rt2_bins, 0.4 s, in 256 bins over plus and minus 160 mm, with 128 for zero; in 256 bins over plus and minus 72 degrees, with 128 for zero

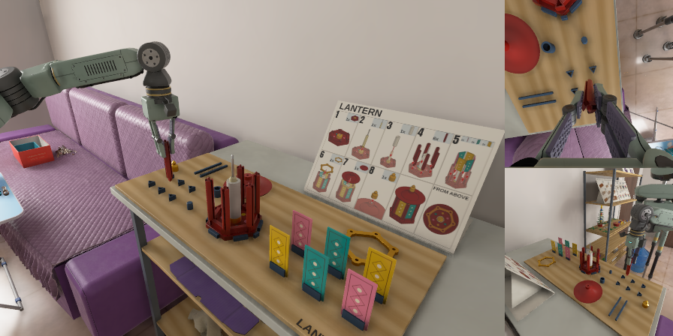R 735 -163 162, 0 0 -100, -86 51 1, 18. Base. Camera 116 -719 480, 82 38 -43, 42 -91 0

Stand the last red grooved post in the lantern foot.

0 117 64 128 128 128 158 234 128 128 128
